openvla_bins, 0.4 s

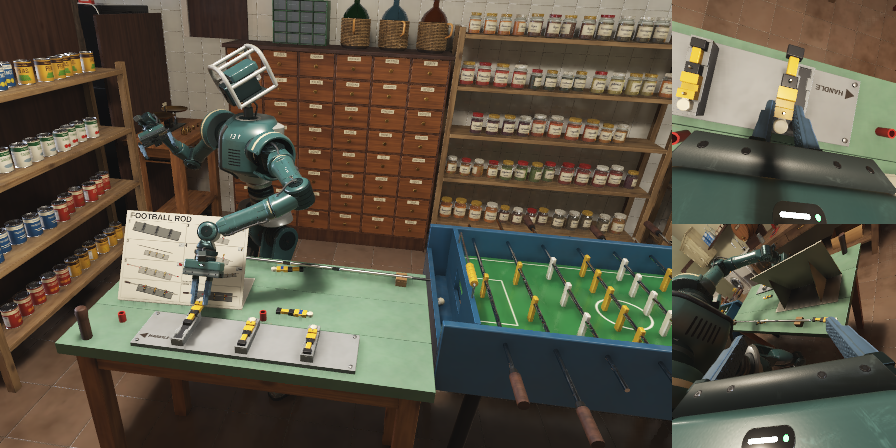R -728 -307 1880, 47 69 -55, -87 46 -17, 110. L -410 230 1369, -11 99 -11, -99 -10 9, 25. Base. Camera 927, 4 -90 -44

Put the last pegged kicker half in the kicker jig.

128 128 128 128 128 128 255 128 128 128 128 128 128 1 141 115 128
